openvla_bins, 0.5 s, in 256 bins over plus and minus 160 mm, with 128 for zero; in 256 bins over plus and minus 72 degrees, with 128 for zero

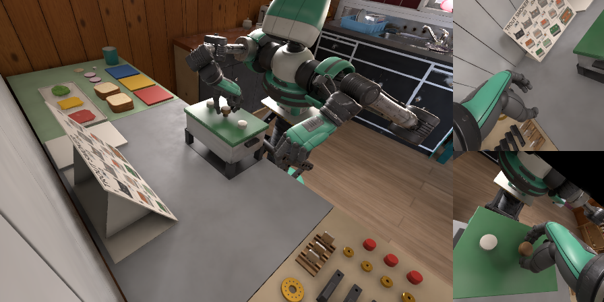R -1 -149 851, -7 76 65, 90 -23 36, 41, tips 15 19 124, 24 74 125, 6 75 125, -10 40 66, -21 39 59. L 168 23 619, -7 76 65, 94 -17 30, 45, tips 15 -17 124, 24 -77 125, 6 -76 126, -10 -40 66, -21 -39 60. Base. Camera 638, 7 -76 -65

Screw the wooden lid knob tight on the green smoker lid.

128 128 128 128 129 129 85 128 132 128 128 125 128 128 124 128 128 128 128 128 128 128 128 128 128 128 128 128 118 128 128 128 128 128 128 128 128 128 128 128 128 128 128 128 128 128 128
